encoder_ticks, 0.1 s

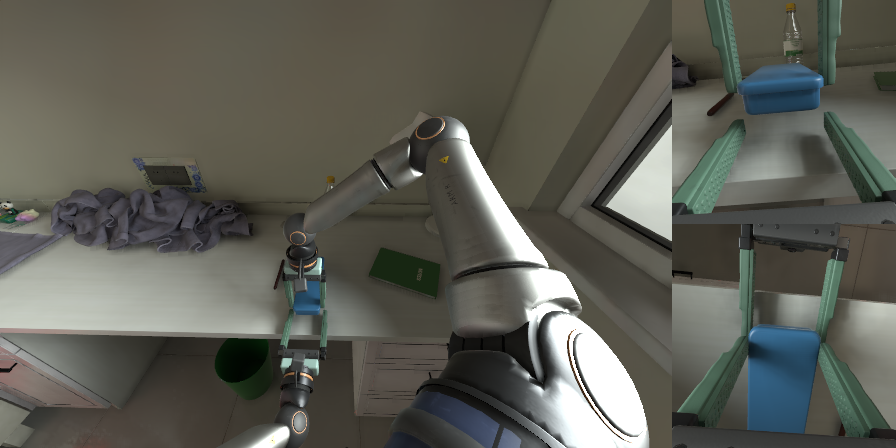R joints -58 138 34 107 110 -52 91, 413 -252 69, -3 4 -100, 71 71 1, 70. L joints 49 -11 -118 66 -56 -56 -54, 410 -249 18, 70 -72 0, -72 -70 1, 80. Torso joints 312. Camera 104 -61 569, 59 -56 -58, -69 -72 0
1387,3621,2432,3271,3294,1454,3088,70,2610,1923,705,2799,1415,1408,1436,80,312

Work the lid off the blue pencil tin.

1377,3629,2425,3274,3279,1470,3103,60,2610,1923,705,2799,1415,1408,1437,80,312
